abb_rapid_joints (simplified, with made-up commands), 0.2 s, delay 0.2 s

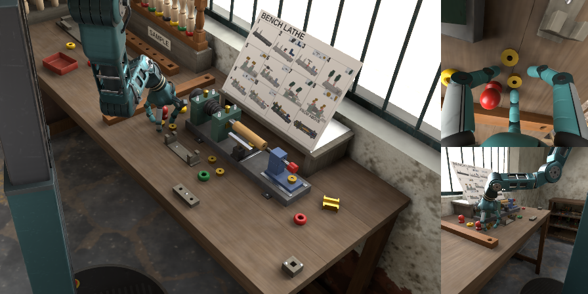R joints -67 12 73 -36 -66 -114, 290 349 16, -1 0 -100, -99 -17 1, 55, tips 0 -38 152, 30 18 152, -30 17 152. Torso joints 813. Base. Camera -12 -1047 1093, 27 72 -64, 95 -30 7
MoveAbsJ [-67.1,12.5,73.2,-35.7,-66.3,-113.7], v10, fine, tool0;
g_MoveTo 55.0;
Set_thumb [0.0,-37.7,151.8];
Set_index [30.3,17.5,152.2];
Set_middle [-30.0,17.3,152.0];
Set_torso [813.4];
Set_base [0.0,0.0,0.0];

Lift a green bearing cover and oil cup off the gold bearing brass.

MoveAbsJ [-67.0,11.8,77.4,-34.9,-69.4,-115.8], v100, fine, tool0;
g_MoveTo 55.8;
Set_thumb [0.0,-36.5,152.2];
Set_index [31.6,18.2,152.1];
Set_middle [-31.6,17.9,152.0];
Set_base [-0.2,0.0,0.0];
